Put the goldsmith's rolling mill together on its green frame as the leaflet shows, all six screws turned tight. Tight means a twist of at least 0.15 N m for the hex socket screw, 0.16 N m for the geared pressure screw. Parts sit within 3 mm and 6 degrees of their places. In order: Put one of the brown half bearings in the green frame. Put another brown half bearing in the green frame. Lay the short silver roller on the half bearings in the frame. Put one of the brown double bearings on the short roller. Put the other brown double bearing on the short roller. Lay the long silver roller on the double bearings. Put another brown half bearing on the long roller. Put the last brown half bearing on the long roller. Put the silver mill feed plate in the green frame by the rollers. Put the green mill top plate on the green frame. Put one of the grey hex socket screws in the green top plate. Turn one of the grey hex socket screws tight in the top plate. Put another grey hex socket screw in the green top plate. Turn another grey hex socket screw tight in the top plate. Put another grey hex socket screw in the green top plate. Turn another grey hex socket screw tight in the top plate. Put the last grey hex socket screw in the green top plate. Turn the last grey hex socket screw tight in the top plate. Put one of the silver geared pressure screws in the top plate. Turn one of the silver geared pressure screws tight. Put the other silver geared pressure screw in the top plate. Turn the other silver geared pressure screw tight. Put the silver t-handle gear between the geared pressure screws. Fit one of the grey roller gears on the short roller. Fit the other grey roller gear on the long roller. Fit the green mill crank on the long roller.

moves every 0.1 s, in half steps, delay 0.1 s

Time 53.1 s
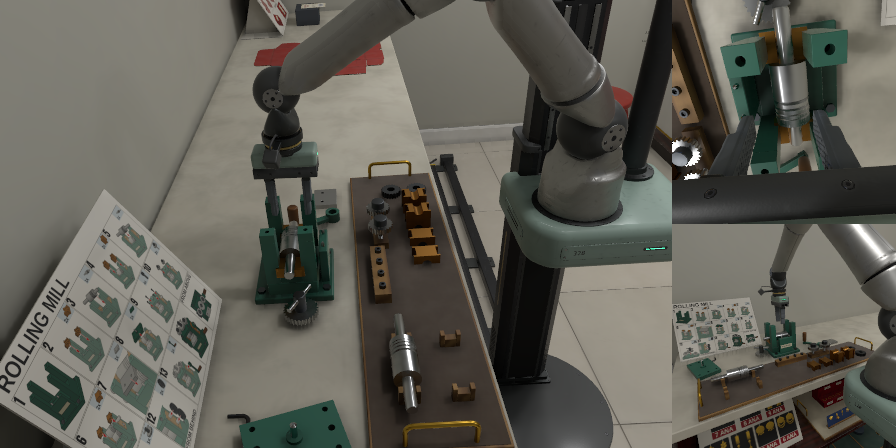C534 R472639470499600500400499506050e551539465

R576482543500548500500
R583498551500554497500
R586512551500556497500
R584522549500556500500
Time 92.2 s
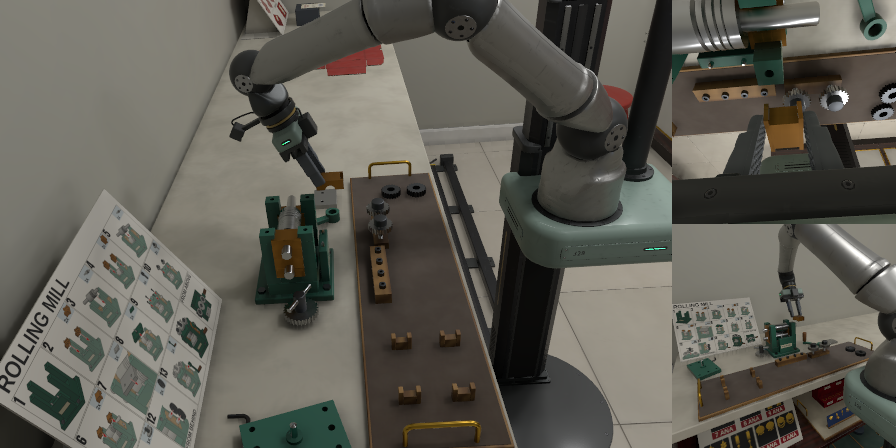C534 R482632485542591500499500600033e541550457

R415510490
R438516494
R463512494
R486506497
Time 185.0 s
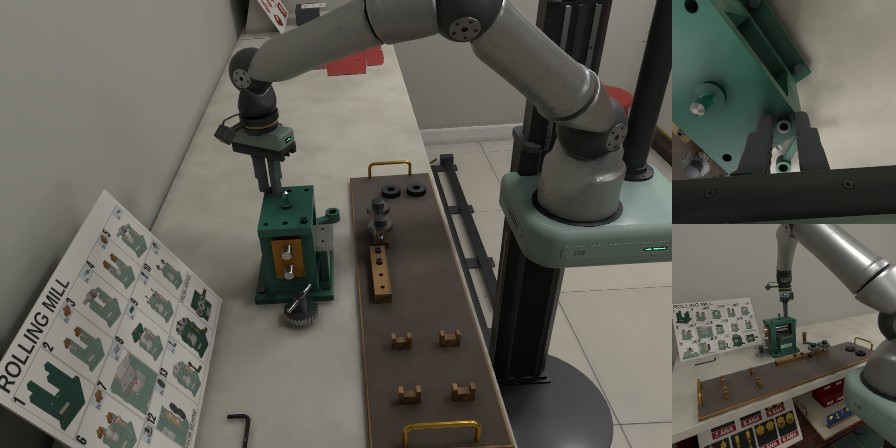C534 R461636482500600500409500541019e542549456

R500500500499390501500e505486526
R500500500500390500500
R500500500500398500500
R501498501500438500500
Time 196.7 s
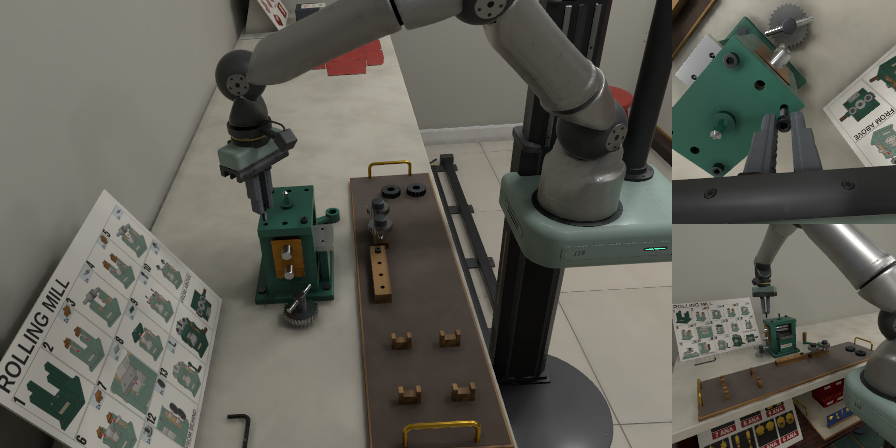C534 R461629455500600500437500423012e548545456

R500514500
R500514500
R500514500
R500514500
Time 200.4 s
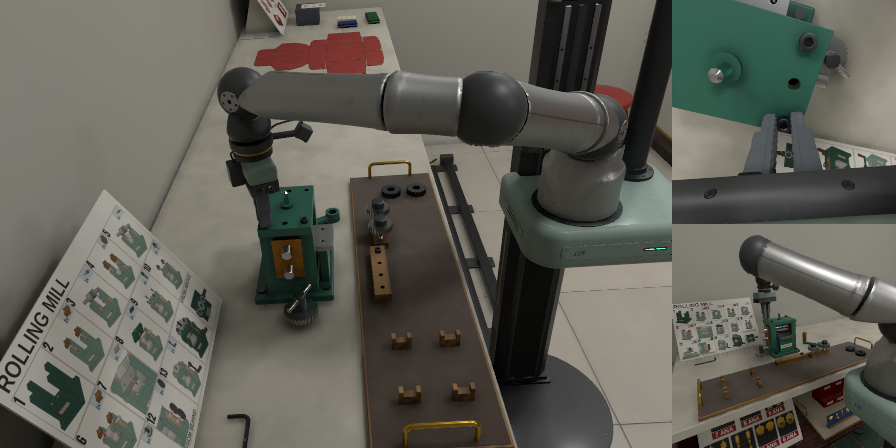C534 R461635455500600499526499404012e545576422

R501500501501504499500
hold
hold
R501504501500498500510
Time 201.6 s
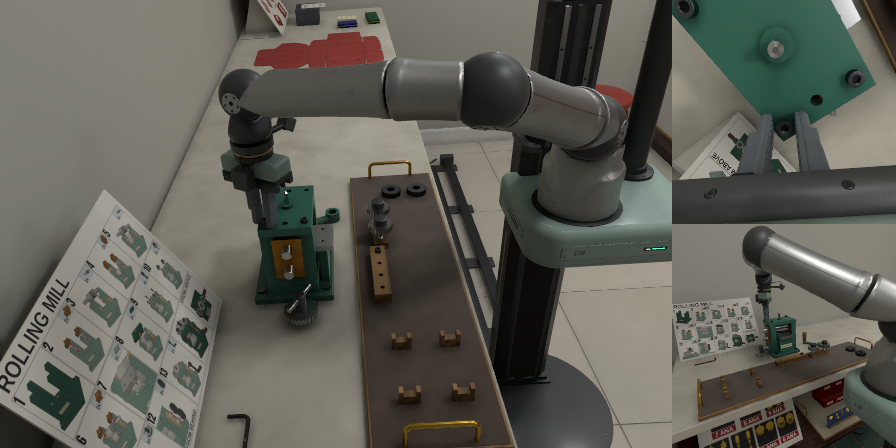C534 R461636455500600500591500458019e546570425

R501498501500392500500e504476516
R500498500500392500500
R500500500500390500500
R500500500499390501500e503476520
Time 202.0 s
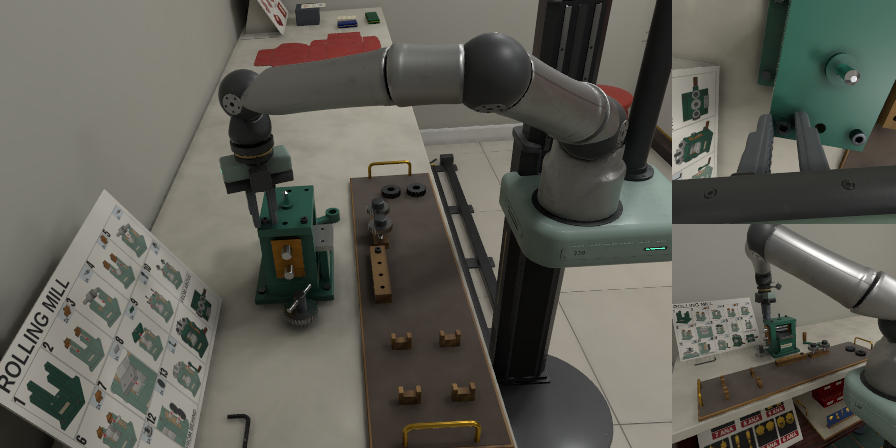C534 R461636455500600500592500539019e546565429

R500500500500390500500
R500500500500390500500
R500498500500392500500
R500500500500392500500e501480521
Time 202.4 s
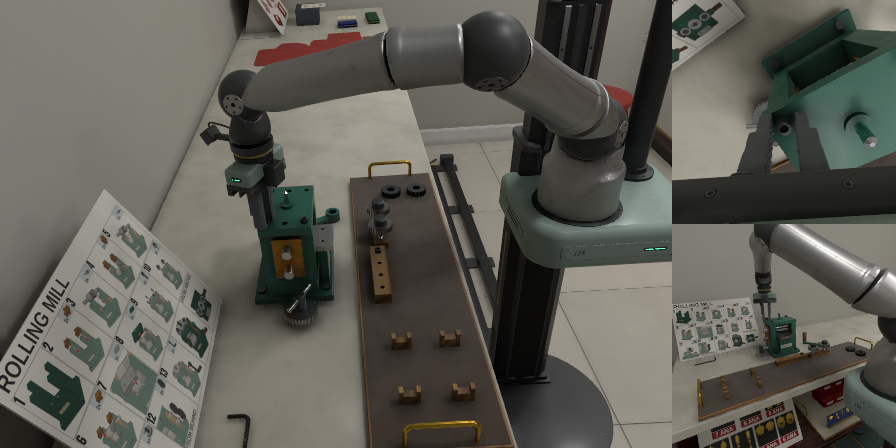C534 R461636455500600500533500594019e547559434

R500500500500390500500
R500500500500390500500
R501500501500390500500
R500500500500390500500e500484525
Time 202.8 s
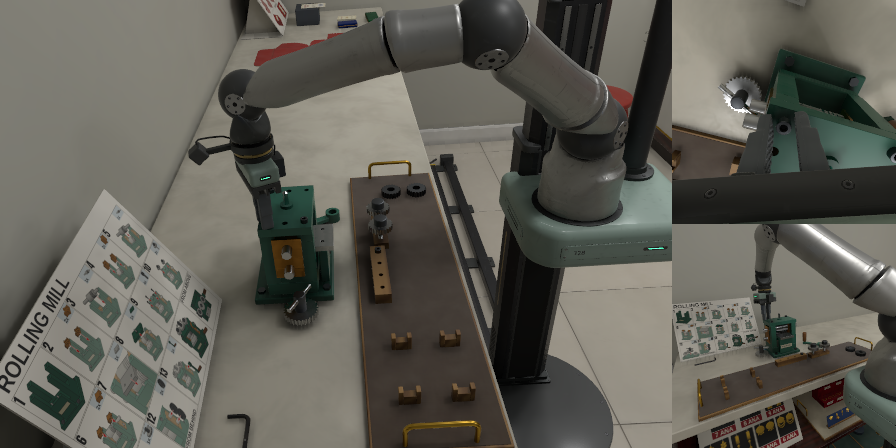C534 R461636455500600500452500588019e547554440

R500500500500392500500
R499500499499392501500
R500500500499390501500
R501500501500390500500e500488525
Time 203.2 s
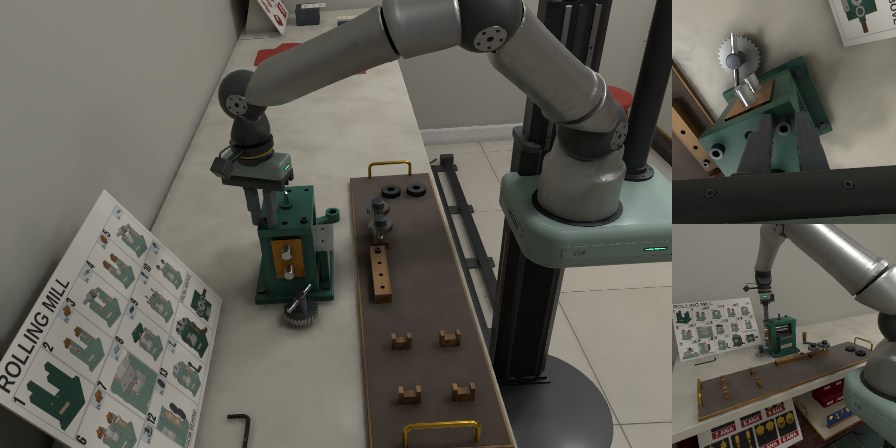C534 R461636455500600500403500524019e547550446

R500500500500390500500
R499500499500390500500
R500498500500400500500
R500498500500438500500
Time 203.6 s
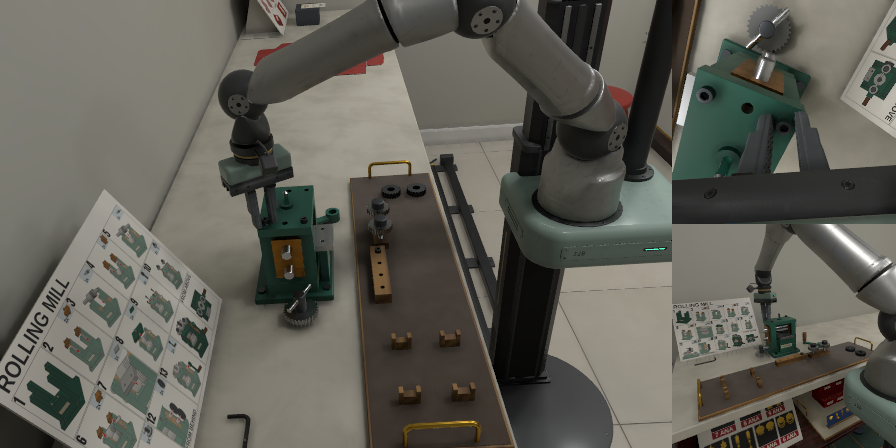C534 R461636455500600500418500443019e546548453

R500500500500478500500
hold
R500502500500502500481
hold
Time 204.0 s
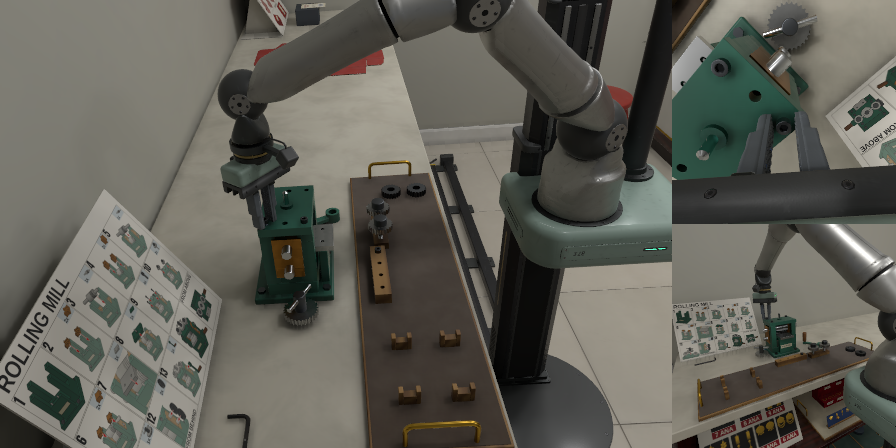C534 R461636455500600500437500422019e546547455

R500500500
hold
R500500500500508500500
R500500500500546500500
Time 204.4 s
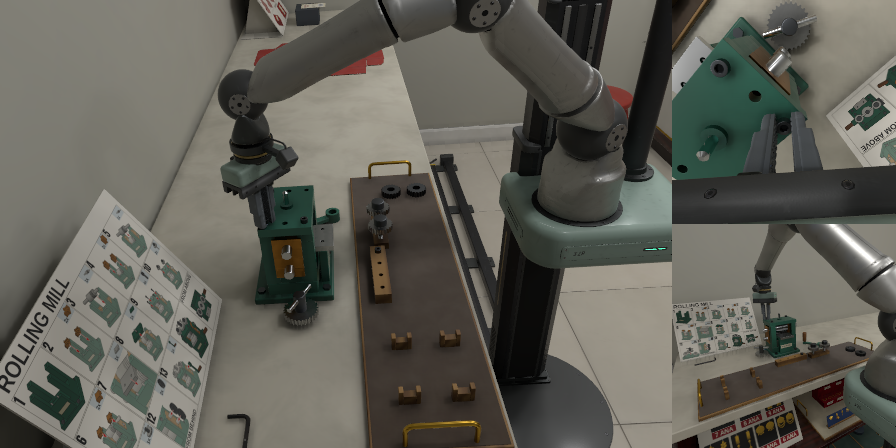C534 R461636455500600500436500423012e546547455

R500500500500586500500e503508472
R500500500500606500500
R500500500500610500500
R500500500500608500500
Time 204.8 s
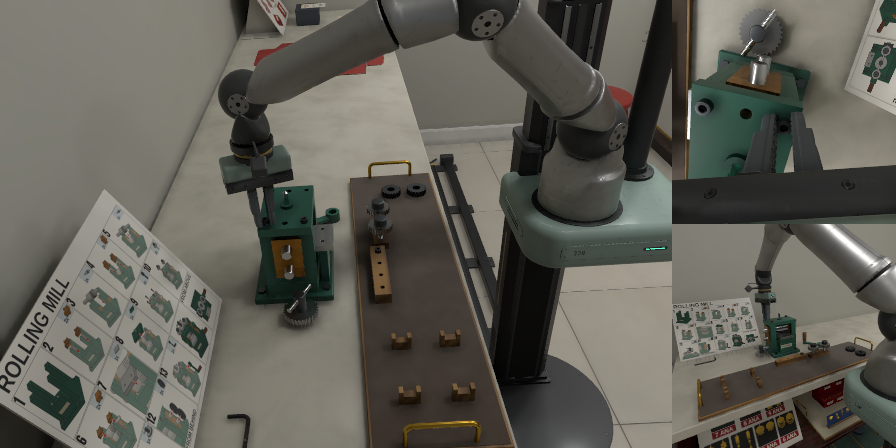C534 R461636455500600500405500468012e546548450

R500500500501608499500e502518467
R500500500501610499500
R500500500500610500500
R500500500500610500500
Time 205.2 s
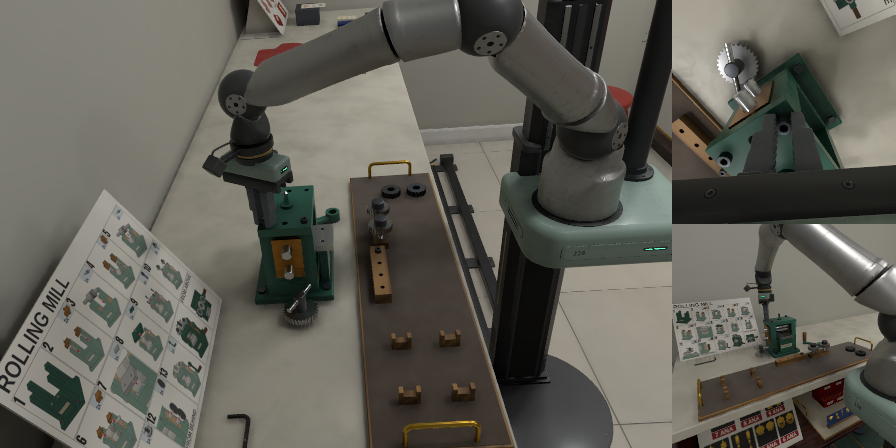C534 R461636455500600500418500558012e547552444

R500500500501610499500e500522469
R500500500501610499500
R500500500500608500500
R500500500500608500500e500524472
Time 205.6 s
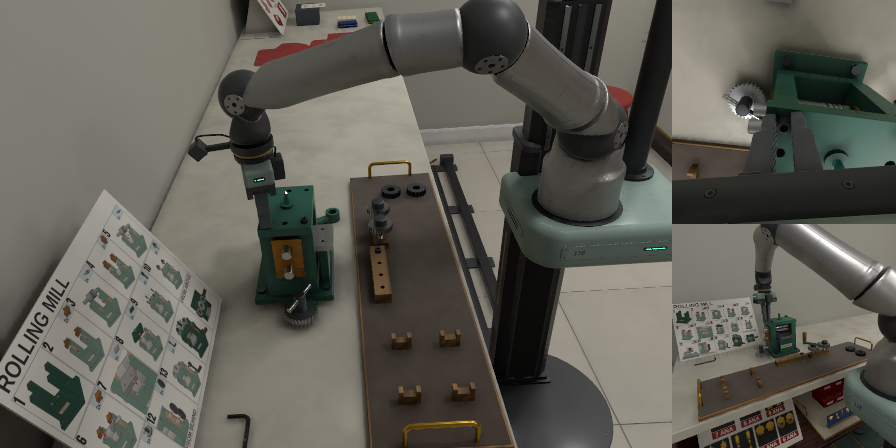C534 R461636455500600500488500599012e547556438

R500500500500610500500
R500498500500610500500
R500498500501608499500e498528475
R500498500501610499500
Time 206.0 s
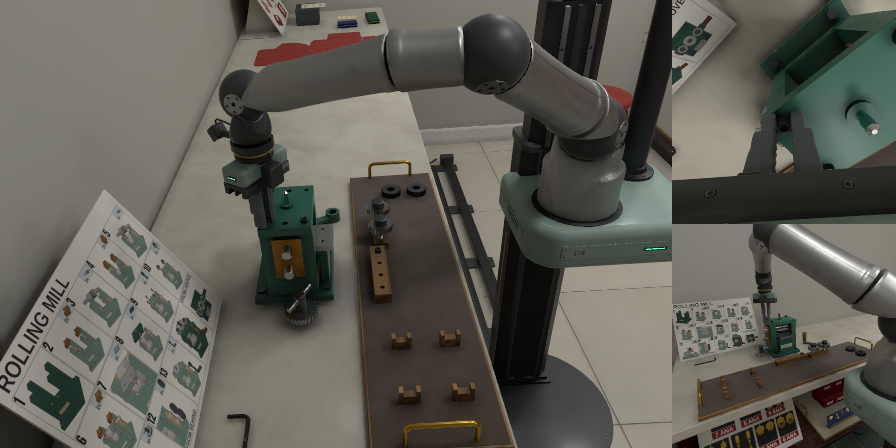C534 R461636455500600500565500576012e547561432

R499498501500610500500
R499498501500610500500e499528479
R499498501501608501500
R500498500501608501500
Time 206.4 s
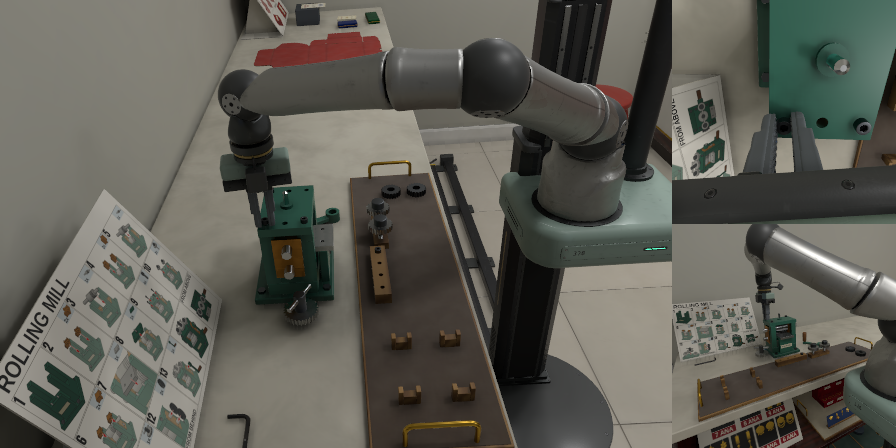C534 R461636455500600499599500513012e546567427

R500498500500610500500e497526483
R500498500500610500500
R500498500501610499500
R500498500500610500500e496526487
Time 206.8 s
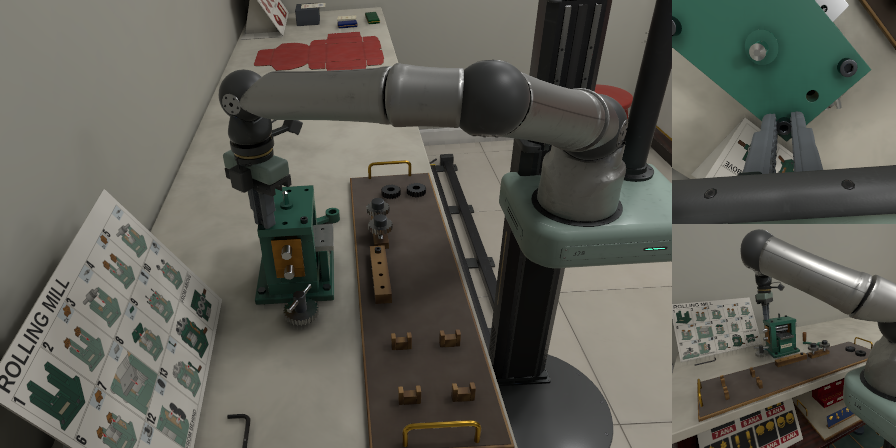C534 R461636455500600500576500435012e546572424

R500498500500602500500
R500498500500562500500
R500498500500522500500
hold
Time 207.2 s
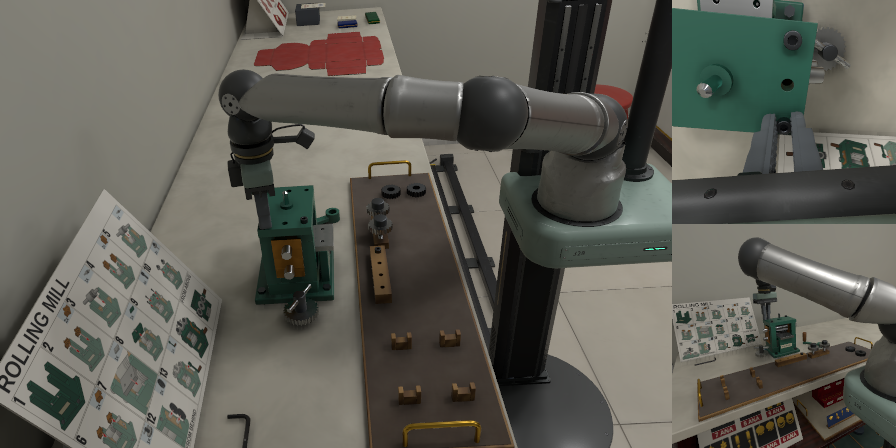C534 R461636455500600500517500401012e545577422

hold
R500498500500500500510
R500498500500500500507
hold
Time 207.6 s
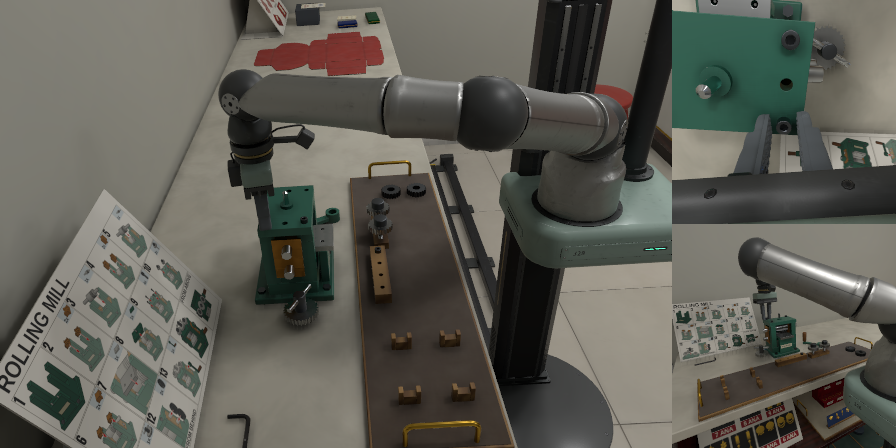C534 R461636455500600500516500401022e545577422

hold
R501500501500492500500
R501500501500454500500
R500500500500412500500e501486507
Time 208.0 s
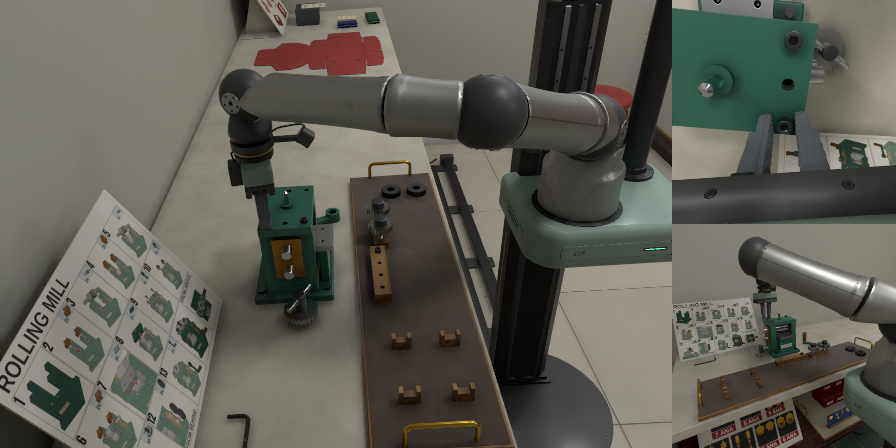C534 R461636455500600500523500403019e545576422

R500500500500394500500
R500500500500390500500
R499500501500390500500e504476513
R500500500500390500500
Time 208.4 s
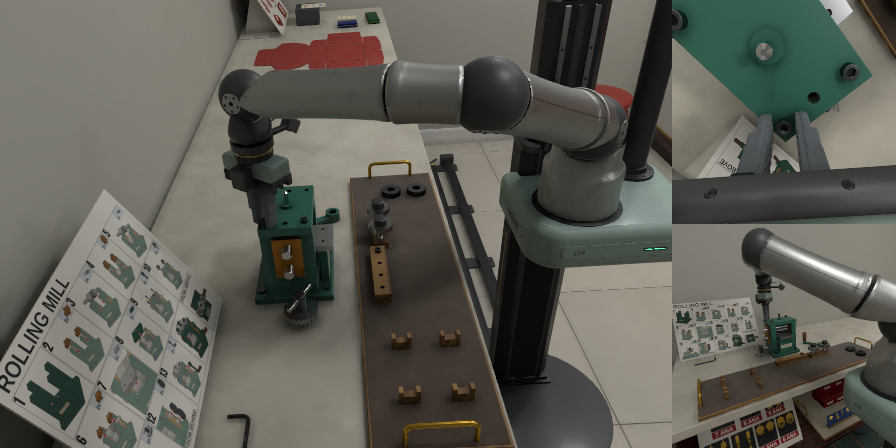C534 R461636455500600500586500449019e545572424

R500500500500390500500e505476514
R500498500499390501500
R500500500500392500500
R500500500500392500500e503478517
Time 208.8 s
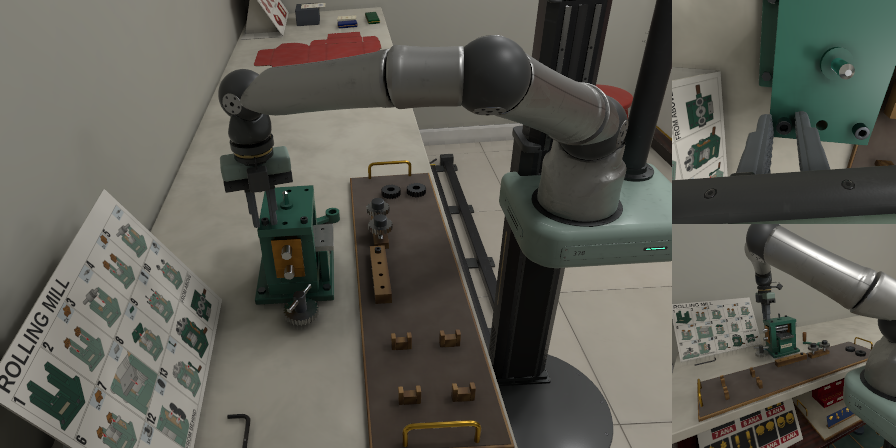C534 R461636455500600500596500529019e546566428

R500500500500390500500
R500500500500390500500
R500498500500392500500e503476523
R500500500500390500500
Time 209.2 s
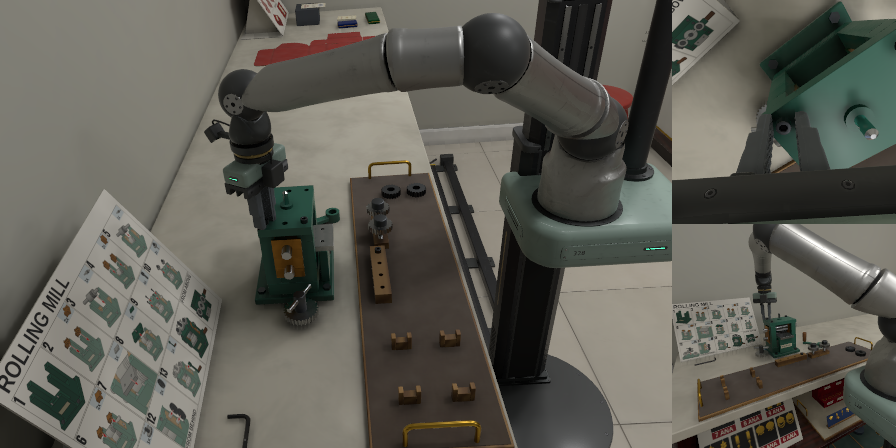C534 R461636455500600500552500586019e547560432

R500500500500390500500
R501498501500392500500e501480524
R500500500500390500500
R500502497500390500500
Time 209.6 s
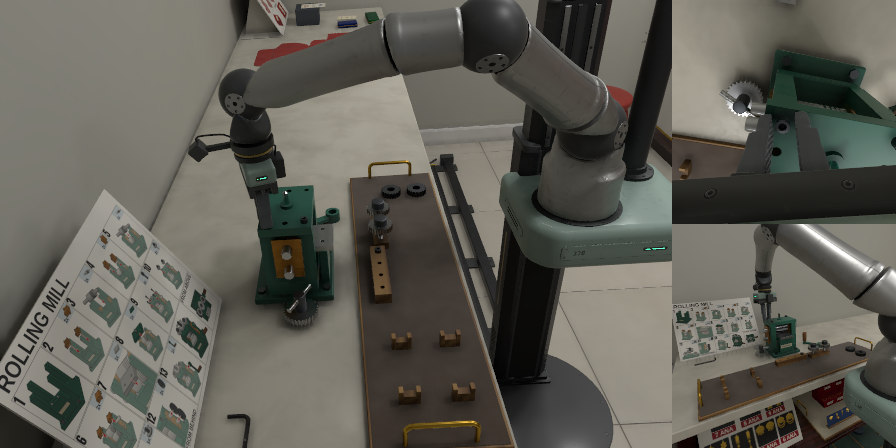C534 R461636455500600500462500592019e547556438

R500498500499390501500
R501500501500390500500e500484525
R499500501500392500500
R499500499500392500500
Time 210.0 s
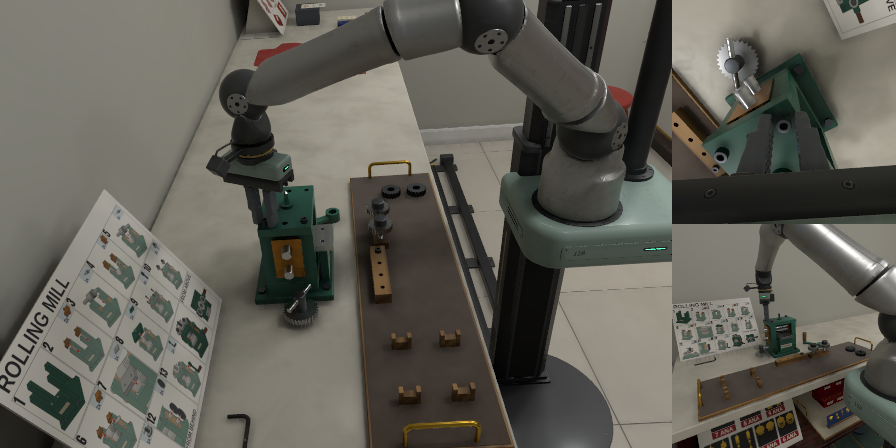C534 R461636455500600500406500533019e547551444

R500498500500390500500
R500500500500390500500e498488524
R500500500500390500500
R501500499500398500500
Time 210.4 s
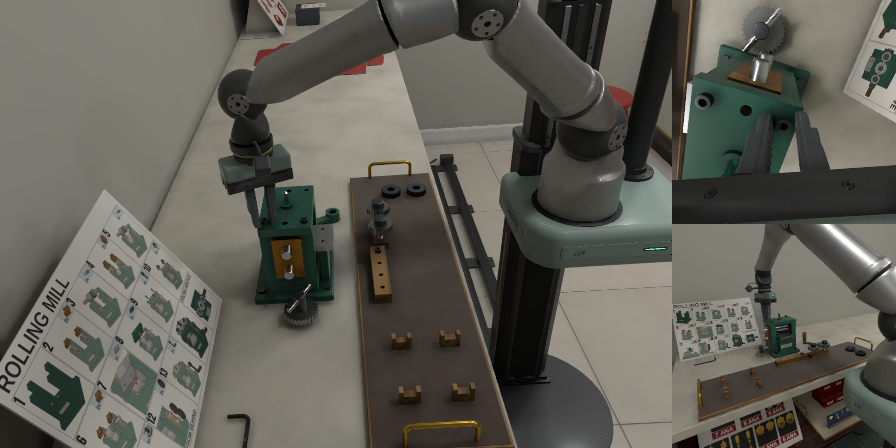C534 R461636455500600500412500452019e546548450

R500500500499438501500
R500500500499480501500
hold
R500500500500500500481
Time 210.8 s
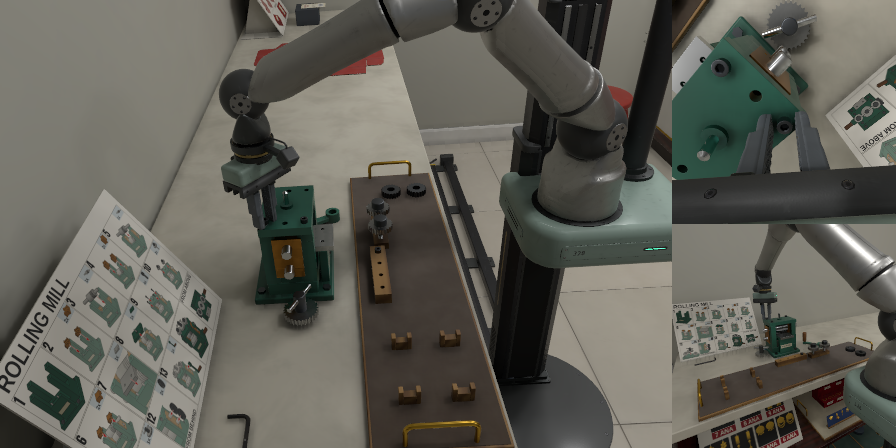C534 R461636455500600500436500423019e546547454

hold
hold
hold
R500500500500508500500
R500500500500546500500
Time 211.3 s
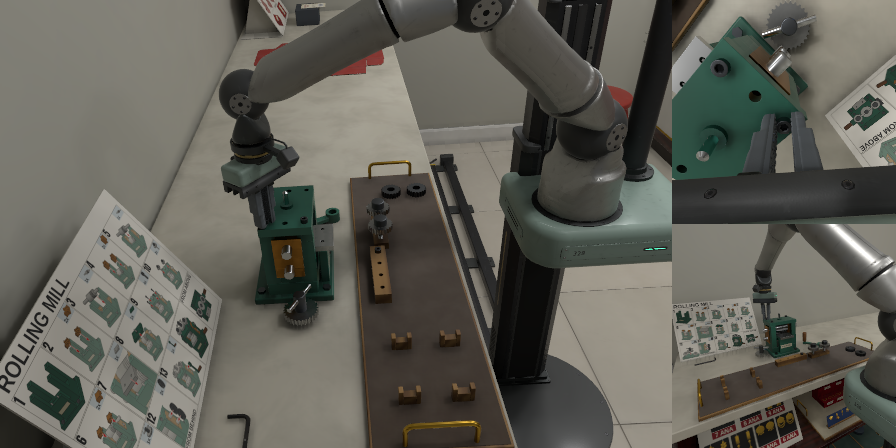C534 R461636455500600500437500423012e546547454

R500500500501588499500
R500500500500606500500e502514467
R500500500500608500500
R500500500500610500500
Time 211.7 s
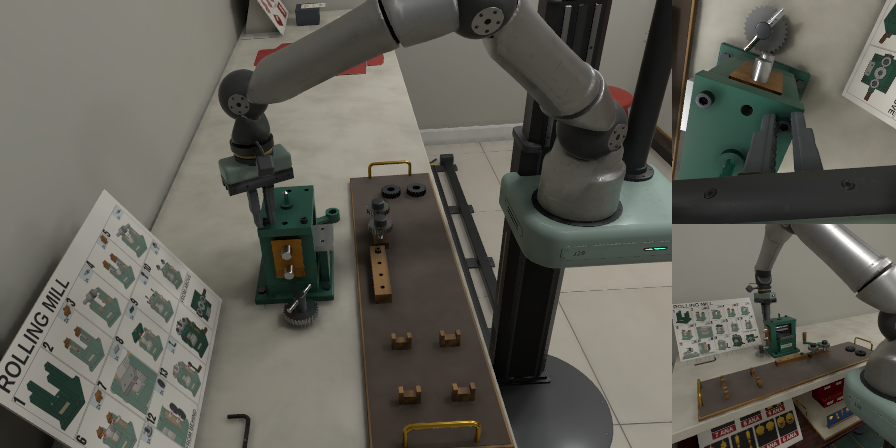C534 R461636455500600500405500468012e546548450

R500500500500610500500
R500500500501610499500e499518467
R500500500501610499500
R500500500500610500500
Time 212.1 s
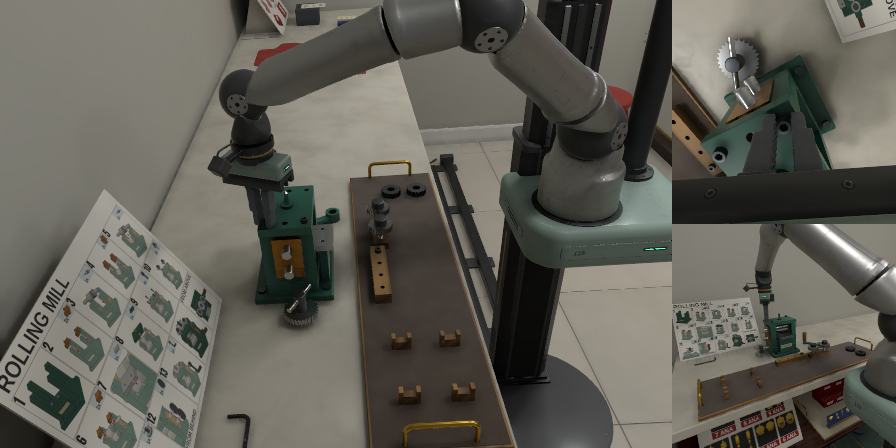C534 R461636455500600500408500539012e547552444

R500500500500608500500e500522472
R500500500500608500500
R500500500500610500500
R500500500500610500500e498526472
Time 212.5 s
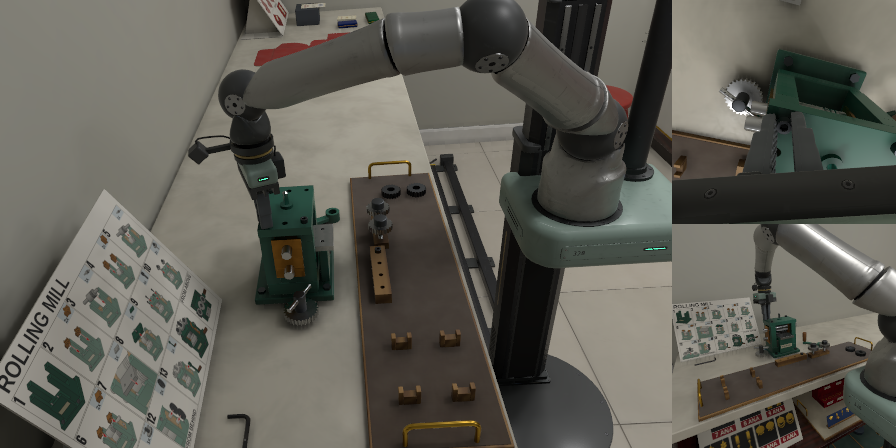C534 R461636455500600500477500597012e547556437

R500500500500610500500
R500500500500610500500
R500498500500610500500e499526476
R500498500500608500500
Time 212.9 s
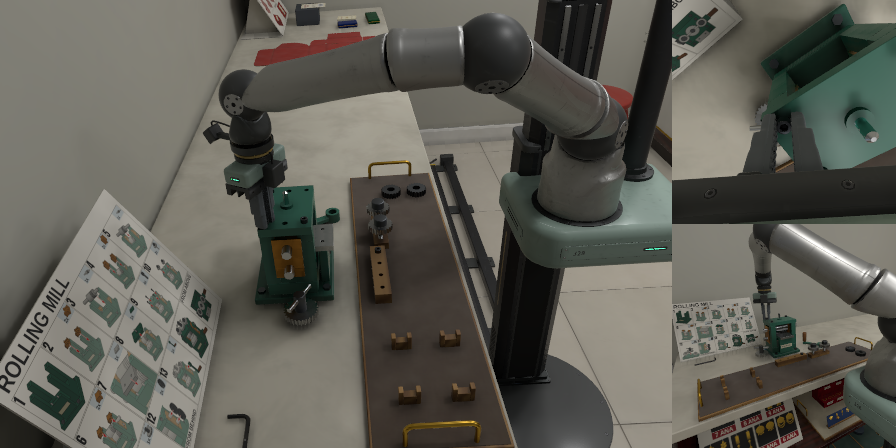C534 R461636455500600500557500582012e547561432

R500498500500608500500
R500498500500610500500e496528479
R500498500500610500500
R500498500500610500500
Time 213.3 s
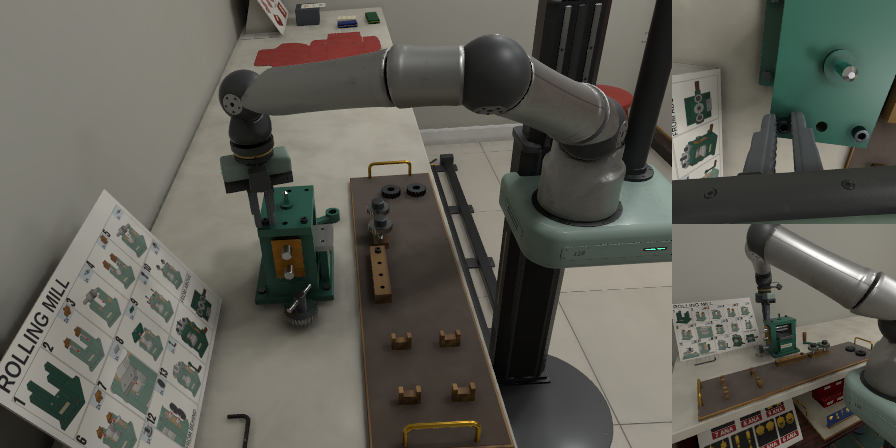C534 R461636455500600500599500513012e546567427

R500498500500610500500e496526484
R500498500501610499500
R500498500501608499500
R500498500500608500500e496526487
